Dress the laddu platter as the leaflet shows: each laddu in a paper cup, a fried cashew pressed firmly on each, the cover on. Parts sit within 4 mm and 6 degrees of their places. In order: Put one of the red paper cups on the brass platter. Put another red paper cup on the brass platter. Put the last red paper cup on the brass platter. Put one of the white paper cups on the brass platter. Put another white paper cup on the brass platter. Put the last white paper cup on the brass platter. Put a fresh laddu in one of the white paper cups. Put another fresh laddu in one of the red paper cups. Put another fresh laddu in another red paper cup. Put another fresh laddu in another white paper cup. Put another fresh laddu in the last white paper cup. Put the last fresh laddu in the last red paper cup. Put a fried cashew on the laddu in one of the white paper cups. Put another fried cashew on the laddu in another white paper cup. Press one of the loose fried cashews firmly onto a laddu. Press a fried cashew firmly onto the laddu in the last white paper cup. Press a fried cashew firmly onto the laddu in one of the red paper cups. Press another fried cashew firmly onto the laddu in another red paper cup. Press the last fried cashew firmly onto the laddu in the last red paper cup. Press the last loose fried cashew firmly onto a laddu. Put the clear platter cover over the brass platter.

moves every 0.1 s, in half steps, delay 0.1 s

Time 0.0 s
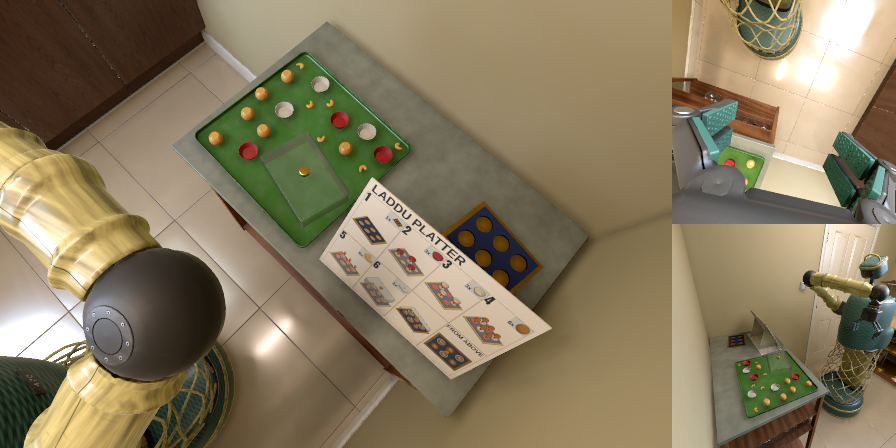C573 R366655322500600499424500565112e465590253

hold
B503500502
B512500507
B524500515
B536501522
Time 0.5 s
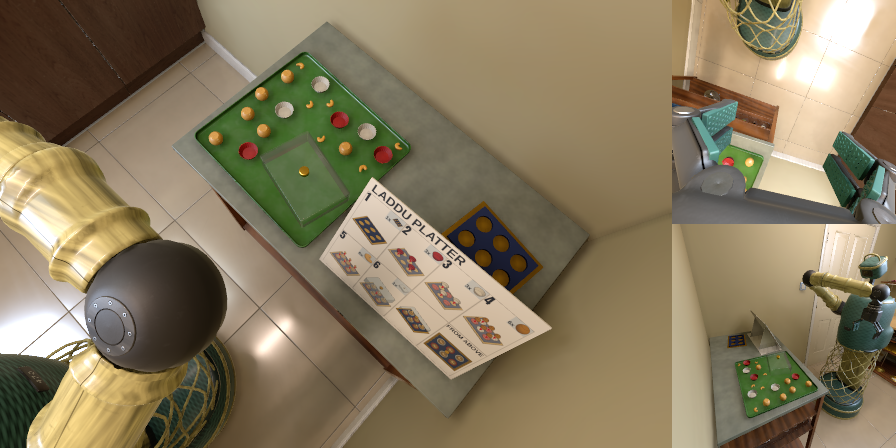C573 R366654324500600500423500564112e466590256

B546501528
R499502504 B553501531
R499500501 B559502536
B563502539
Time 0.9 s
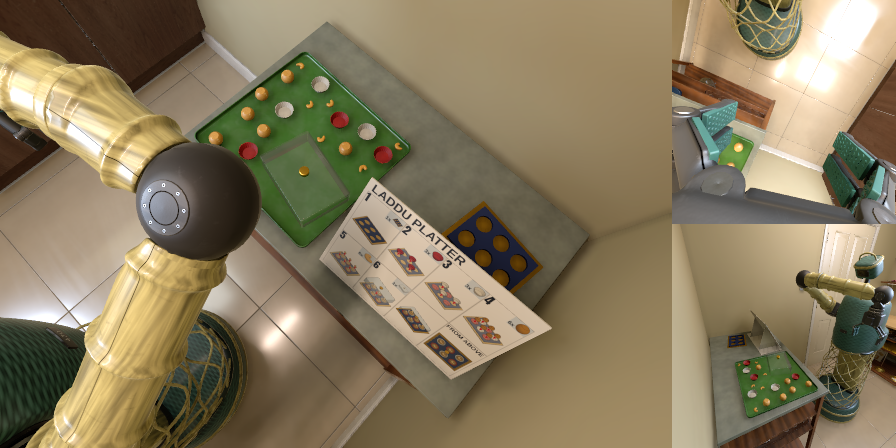C573 R367655345500600500417500556112e473590289

B563502537
B560502536
B555502533
B549502529
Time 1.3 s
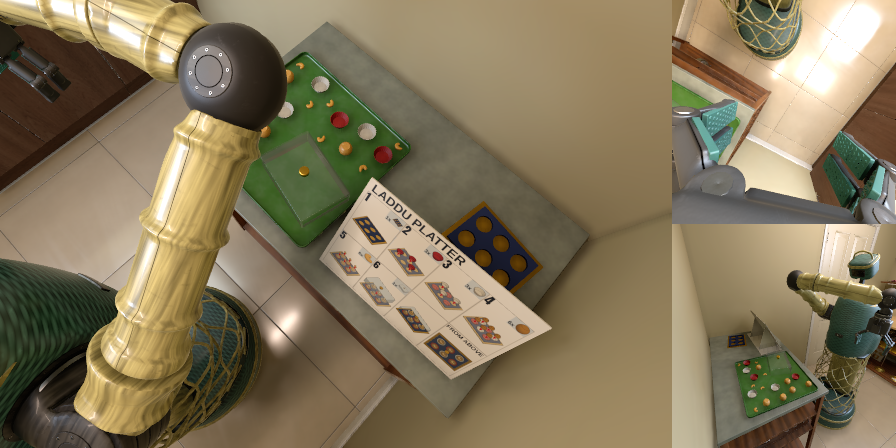C573 R366655365500600499412500547112e476590315

B539501522
B528501515
R501496494 B515500509
hold
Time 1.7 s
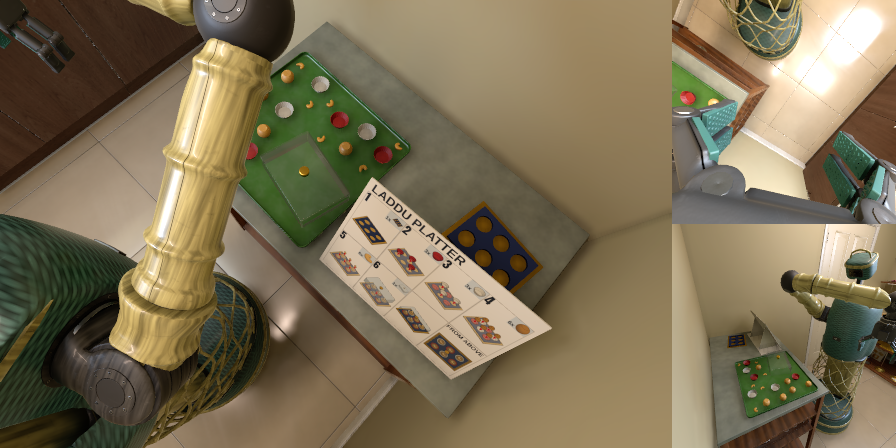C573 R365655379500600499409501542112e478590340

hold
R499500498
hold
hold
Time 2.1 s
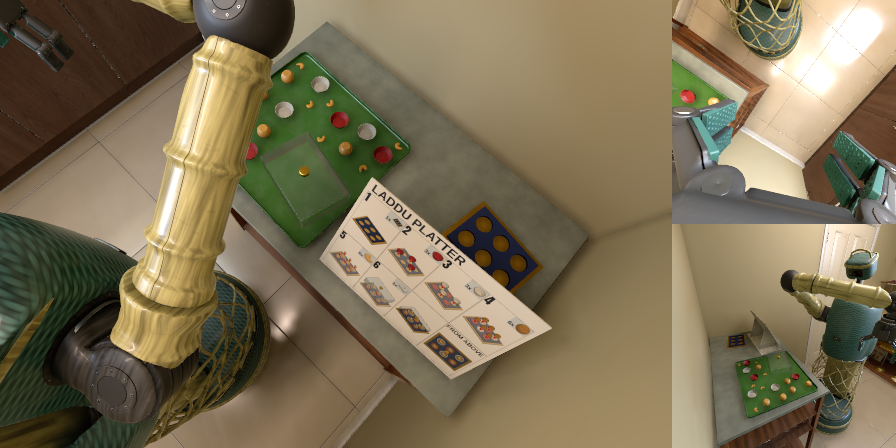C573 R365655379500600499409500542112e478590340

hold
E498501
E481507
E454516
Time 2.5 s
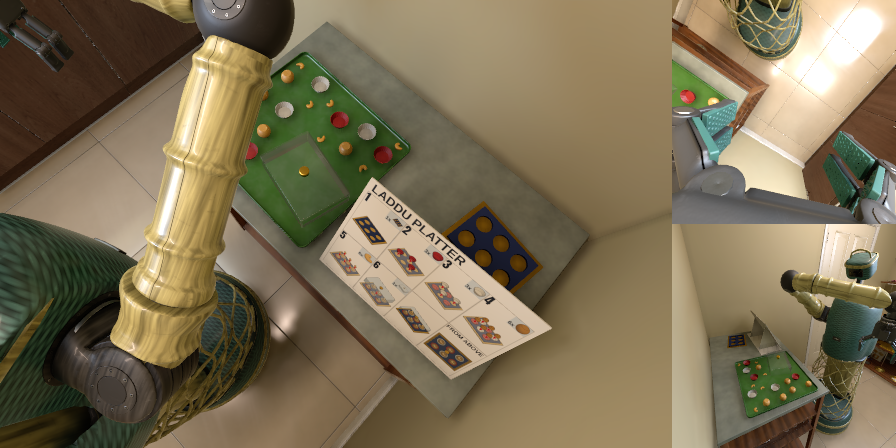C573 R364655378500600499409500542112e478590340

E428525
E420528
E435523
hold
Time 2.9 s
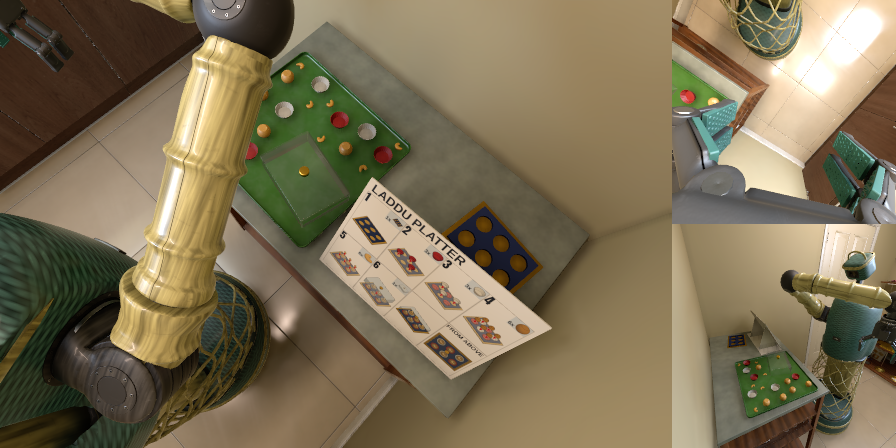C573 R364655378500600499409500542112e478590340

hold
hold
hold
hold
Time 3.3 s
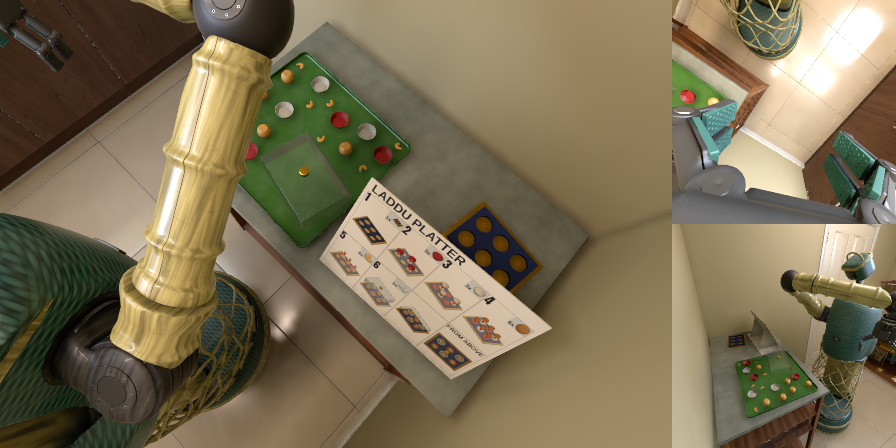C573 R364655378500600499409500542112e478590340

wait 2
R513502500
R532502501500500500460
R558504503500506500460
R582508504500512500460
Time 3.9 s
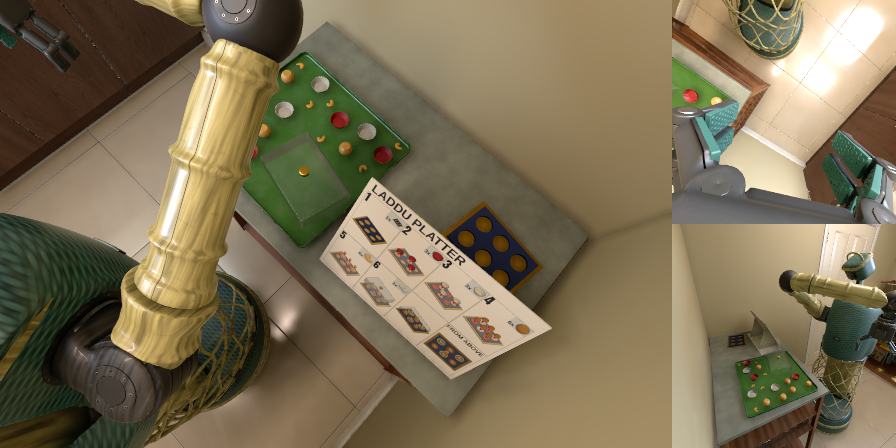C573 R369655379500600499409500542102e481590339

R594510505500522500468
R595508504500532500500
R589506504500538500500
R585508504498538499500
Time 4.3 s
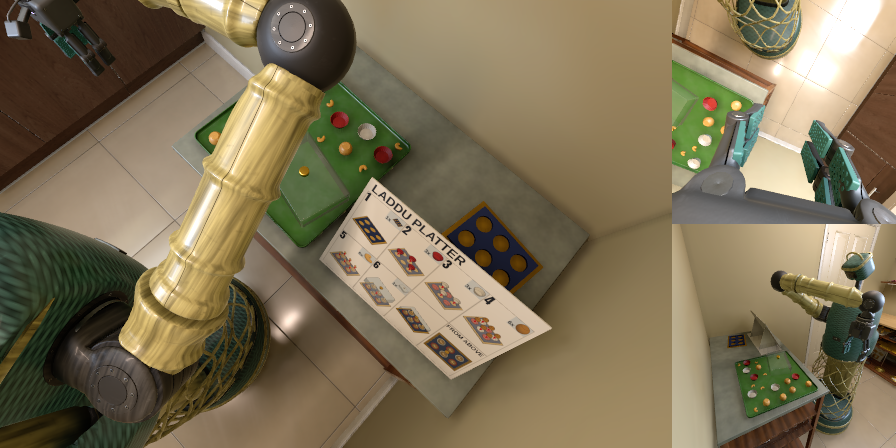C573 R389657380500600500419500559060e496591331

R584506505498538499500
R584508505501538498500
R582506504501538498500
R582506504500538500500
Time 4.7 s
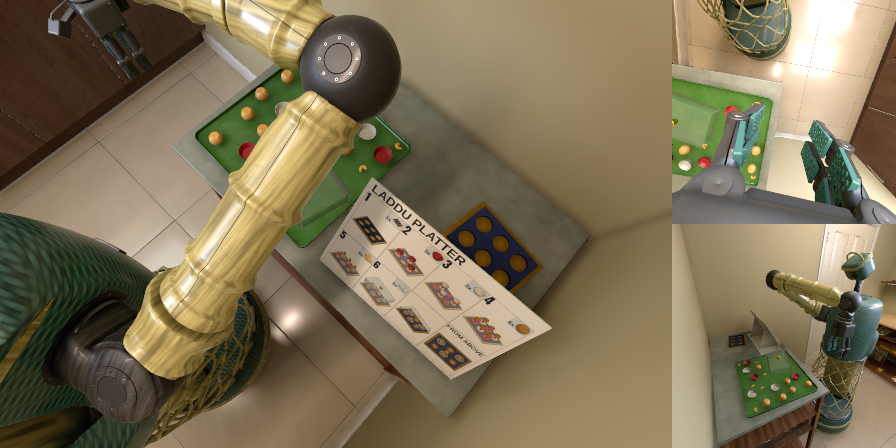C573 R407659381500600500439500579060e509591321

R582506504498538499500
R584508505498538499500
R584508505500538500500
R584508505501536498500
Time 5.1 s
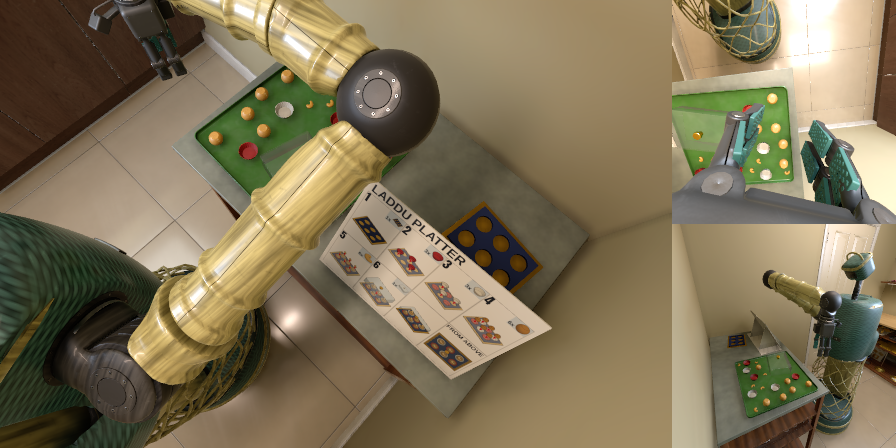C573 R425661382500600499464501593060e519592311

R583506502500536497500
R582506504498538499500
R582506504500538500500
R584508505501538498500
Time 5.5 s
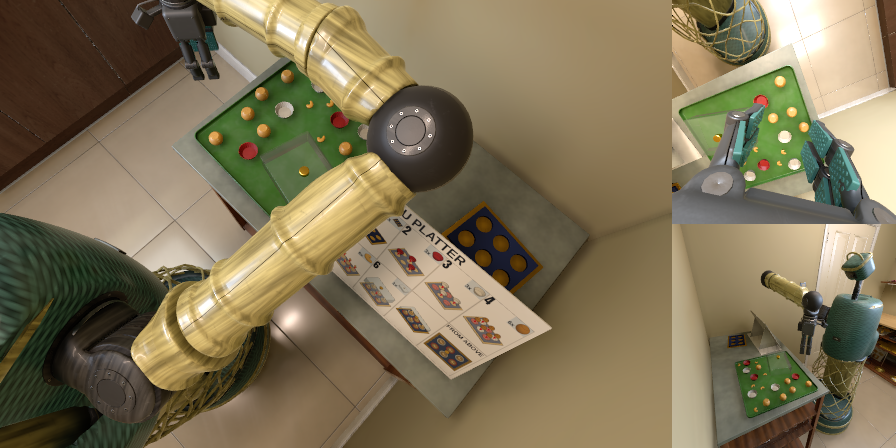C573 R443662383500600499492501600060e528593300

R585508504501538498500
R582506504500536500500
R582506504500536500500
R584506505500538497500
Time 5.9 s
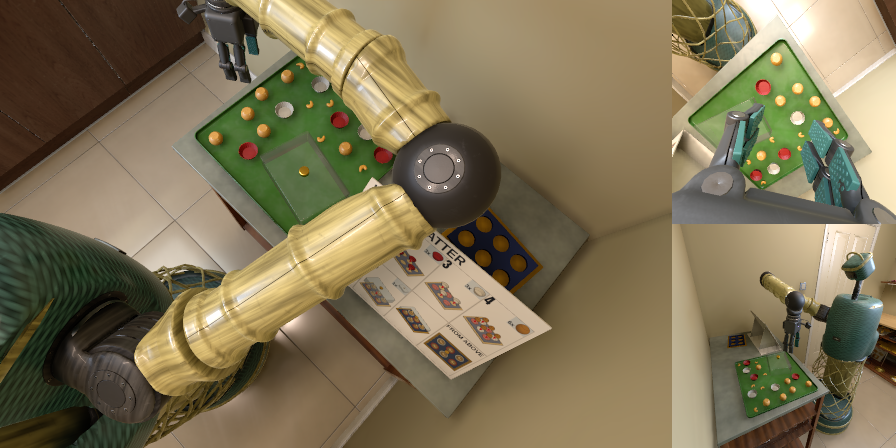C573 R461664384499600499519501598060e535595291

R584508505500538497500
R581508506500538500500
R582510504500538500500
R585514504501538498500
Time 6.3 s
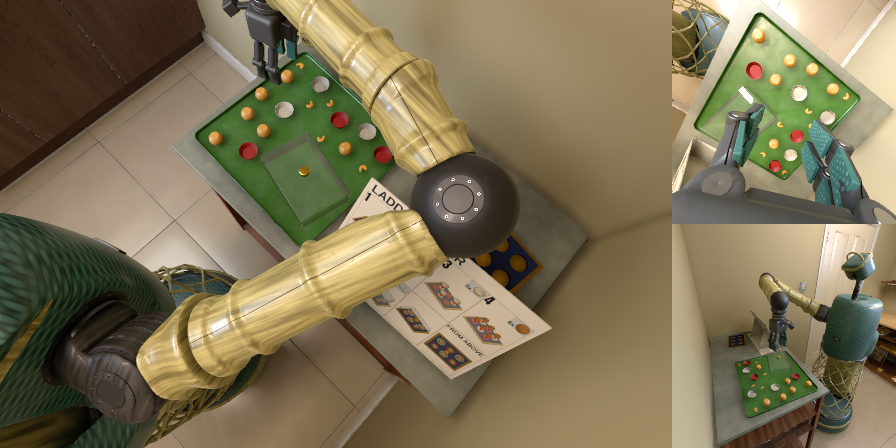C573 R480666385499600499547501588060e540597283

R585520506501538498500
R586528505500536497500e521524476
R588540503498530499500
R589554504500524500500
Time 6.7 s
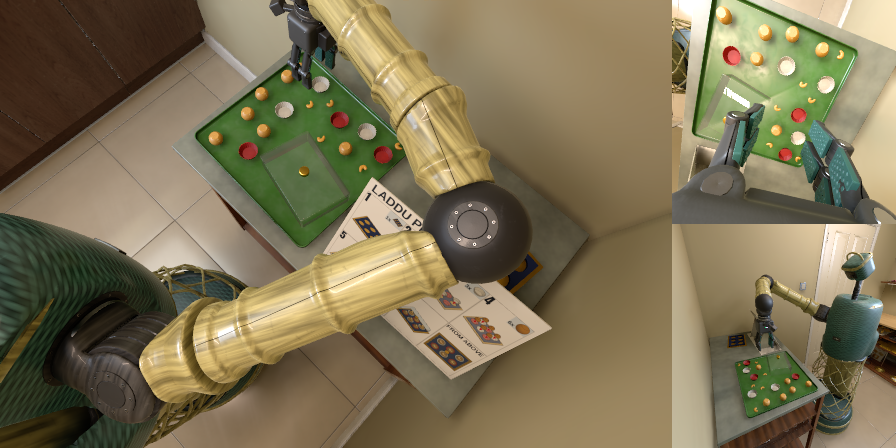C573 R498671386500600499569501572060e545601276

R576572505501514498500
R559584502501506498500
R533578502
R516564502
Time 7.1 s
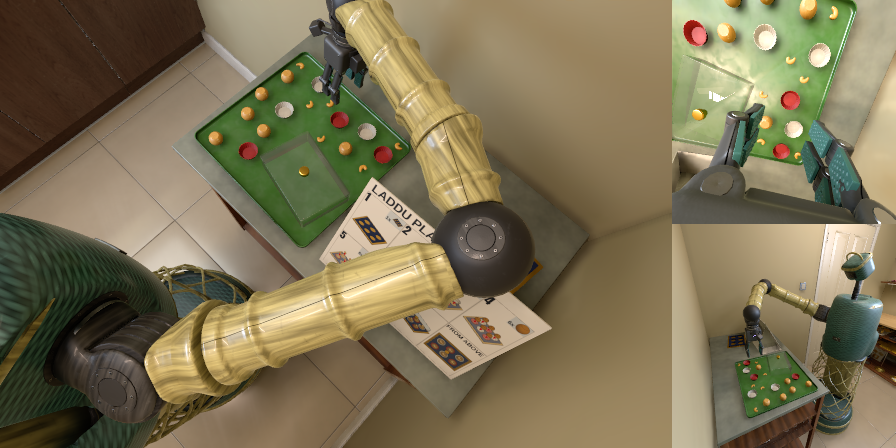C573 R514687386500600499575501566060e549609273

R503544500
R498528499
R497514500
R499508502
